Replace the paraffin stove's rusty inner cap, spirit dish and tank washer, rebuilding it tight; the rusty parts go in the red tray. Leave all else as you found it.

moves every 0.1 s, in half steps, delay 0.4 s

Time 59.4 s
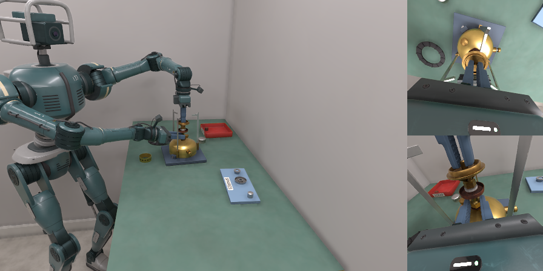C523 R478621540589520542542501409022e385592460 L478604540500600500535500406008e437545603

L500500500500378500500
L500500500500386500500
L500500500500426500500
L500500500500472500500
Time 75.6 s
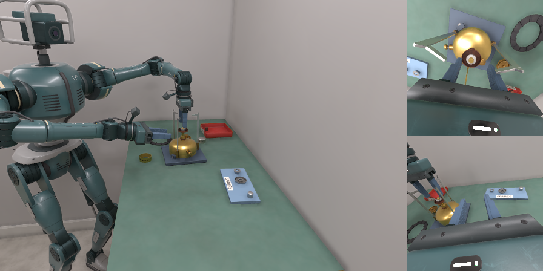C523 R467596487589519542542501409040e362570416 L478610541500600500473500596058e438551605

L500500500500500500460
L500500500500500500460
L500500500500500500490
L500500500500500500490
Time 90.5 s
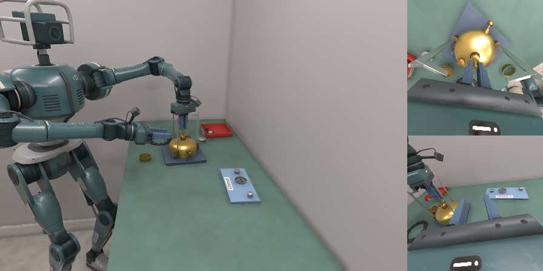C523 R467596487589519542542500409040e362570416 L478614540500600500430500429010e439551603

L498500499500378500500e497486497
L498500499500376500500
L498500499500378500500
L499500498500378500500
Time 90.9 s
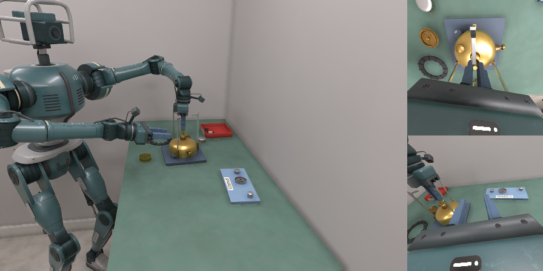C523 R467596487589519542542500409040e362570416 L478614540500600500511500401010e438549603

L499500498500378500500
L499500498500378500500e498484493
L499500498500384500500
L499500498500426500500
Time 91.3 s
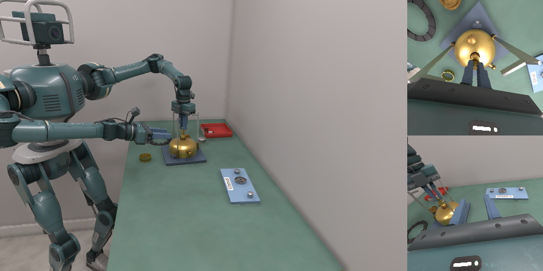C523 R467596487589519542542501409040e362570416 L478614540500600500585500447010e438547603

hold
L499500498500496500500
hold
hold
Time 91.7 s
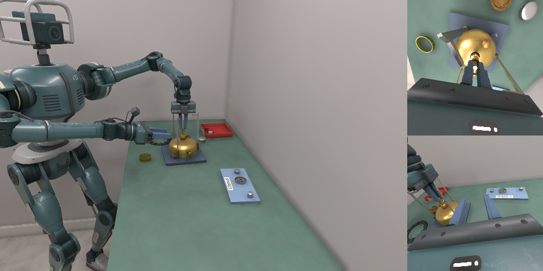C523 R467596487589519542542500409040e362570416 L478614540500600500596500527010e437544602

L500500500500500500500
hold
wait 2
L499500498500552500510
L499500498500602500508
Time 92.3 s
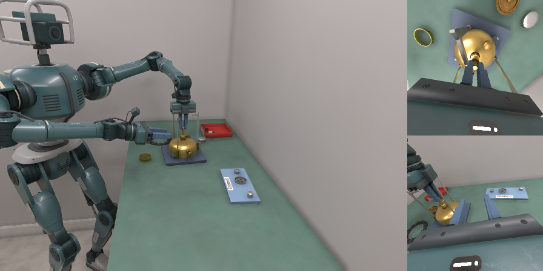C523 R467596487589519542542501409040e362570416 L478614540500600500594500533010e437544602

L501500498500622500500
L502500501500622500500
L502500501500624500500e502506501
L500500500500622500500
L500500500500622500500
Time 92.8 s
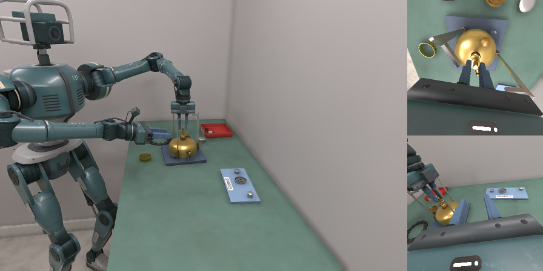C523 R467596487589519542542501409040e362570416 L477613540500600500600500497018e438546602

L500500500500622500500
L500500500500622500500e499504502
L500500500500622500500
L500500500500622500500
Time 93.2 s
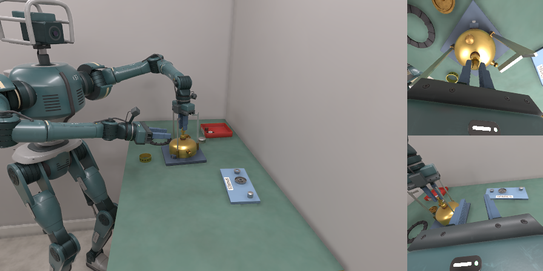C523 R467596487589519542542500409040e362570416 L478613540500600500561500421018e438548603

L499500502500622500500
L500500500500622500500e499502504
L500500500500622500500
L501500498498622499500
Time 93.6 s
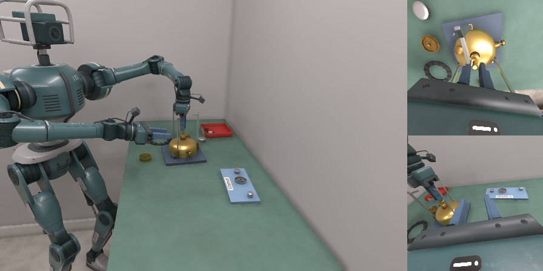C523 R467596487589519542542501409040e362570416 L478613540500600500476500403018e438549603

L500500500500624500500
L500500500500622500500
L500500500500622500500e500500500
L500500500500624500500
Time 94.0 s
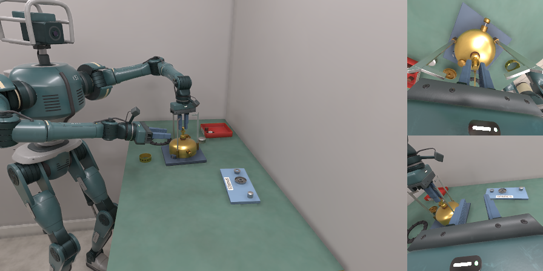C523 R467596487589519542542500409040e362570416 L478613540500600500410501457018e439551603

L500500500500624500500
L500500500500624500500
L500500500500622500500
L500500500500622500500e500502500
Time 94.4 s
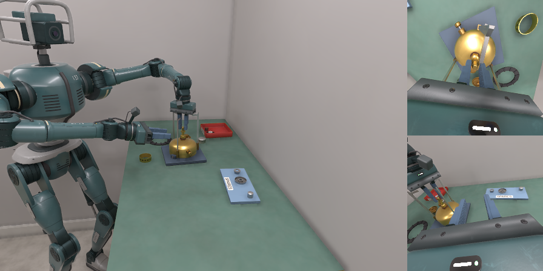C523 R467596487589519542542501409040e362570416 L478614540501600500410501544018e439552604

L499502502500606500482
L500500500500524500500
L500500500502432501500
L501500498502386501500
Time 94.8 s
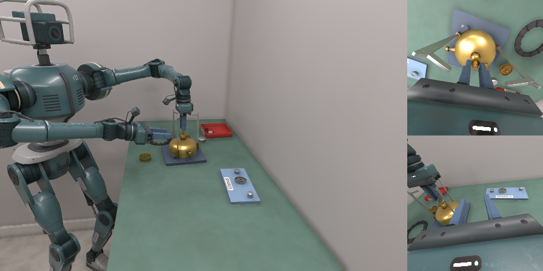C523 R467596487589519542542501409040e362570416 L478613540501600500478501598018e439554604

L500500500500378500500e498488499
L500500500500378500500
L500500500500376500500
L500500500500378500500
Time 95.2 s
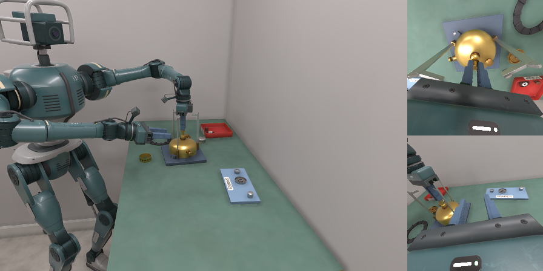C523 R467596487589519542542500409040e362570416 L477614540500600500498500600011e439554604

L500500500500378500500
L500500500500378500500e499490498
L500500500500378500500
L500500500500378500500
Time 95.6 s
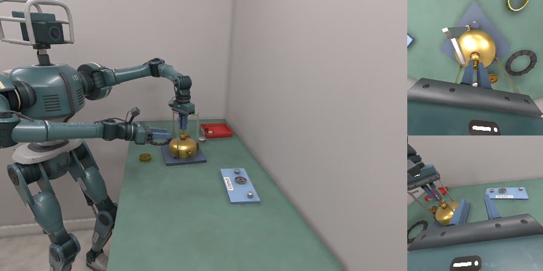C523 R467596487589519542542500409040e362570416 L478614540500600500421500561010e439553604

L498500499500376500500
L498500499500376500500e499488498
L498500499500378500500
L498500499500378500500
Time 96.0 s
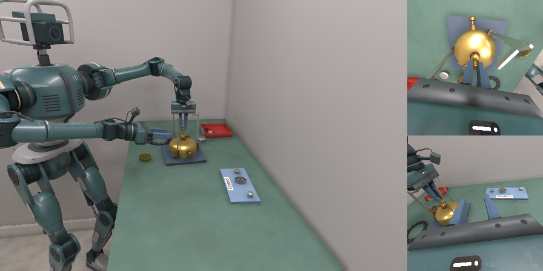C523 R467596487589519542542501409040e362570416 L478613540500600500403500477010e439551604

L498500499500376500500
L498500499500378500500e499490496
L498500499500378500500
L498500499500378500500
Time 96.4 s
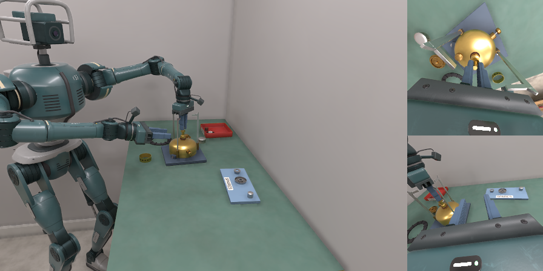C523 R467596487589519542542500409040e362570416 L478613540500600500457500410010e438550603

L498500499500378500500e499490496
L499500498500378500500
L499500498500378500500
L499500498500378500500e497486495
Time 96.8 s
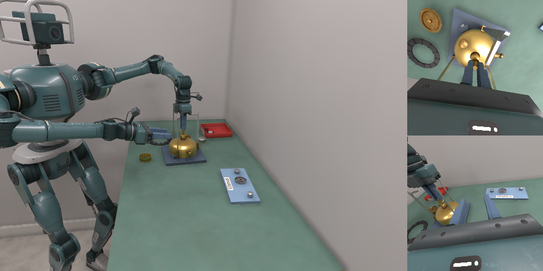C523 R467596487589519542542501409040e362570416 L478613540500600500544500410010e438548603

L499500498500386500500
L499500498500428500500
L499500498500472500500
hold
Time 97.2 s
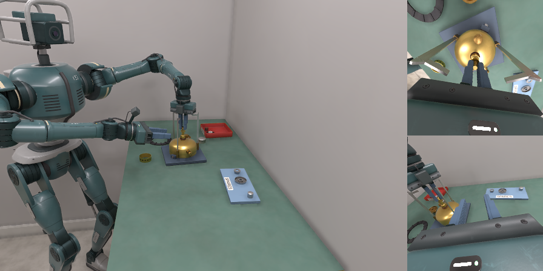C523 R467596487589519542542500409040e362570416 L478613540500600500597500478010e438546602

hold
L499500498500550500510
L499500498500600500507
L500500500500622500500e501508502
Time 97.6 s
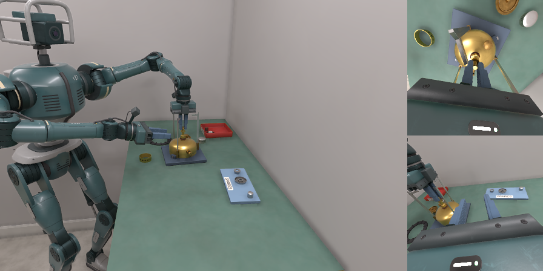C523 R467596487589519542542500409040e362570416 L478613540500600500595500532010e437545602

L502500501500624500500
L502500501500622500500
L500500500500622500500
L500500500500624500500e501506502
